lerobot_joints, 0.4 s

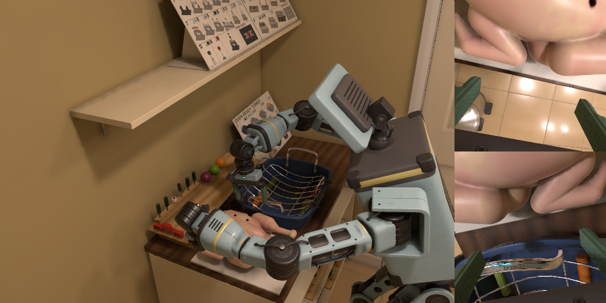R joints 132 3 -113 65 -55 81 -22, 538 8 165, -15 6 -99, 96 -23 -16, 110. L joints 106 36 -71 57 -81 103 -77, 595 291 137, -21 -31 -93, -97 20 15, 110. Torso joints 431. Base. Camera 190 1228 1097, 29 -82 -49, -95 -30 -7
{"right_j1.pos": 131.8, "right_j2.pos": 3.0, "right_j3.pos": -112.6, "right_j4.pos": 65.3, "right_j5.pos": -55.2, "right_j6.pos": 80.9, "right_j7.pos": -21.8, "right_grip.pos": 100, "left_j1.pos": 105.9, "left_j2.pos": 36.2, "left_j3.pos": -71.3, "left_j4.pos": 56.9, "left_j5.pos": -81.3, "left_j6.pos": 103.1, "left_j7.pos": -77.3, "left_grip.pos": 100, "t1.pos": 430.7, "forward.pos": 0.0, "left.pos": 0.0, "turn_left.pos": 0.0}

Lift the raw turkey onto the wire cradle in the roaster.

{"right_j1.pos": 126.8, "right_j2.pos": 3.1, "right_j3.pos": -114.6, "right_j4.pos": 66.4, "right_j5.pos": -58.6, "right_j6.pos": 75.9, "right_j7.pos": -21.4, "right_grip.pos": 100, "left_j1.pos": 100.6, "left_j2.pos": 35.7, "left_j3.pos": -72.1, "left_j4.pos": 56.9, "left_j5.pos": -83.0, "left_j6.pos": 97.6, "left_j7.pos": -78.8, "left_grip.pos": 100, "t1.pos": 430.7, "forward.pos": 0.0, "left.pos": 0.1, "turn_left.pos": 0.0}
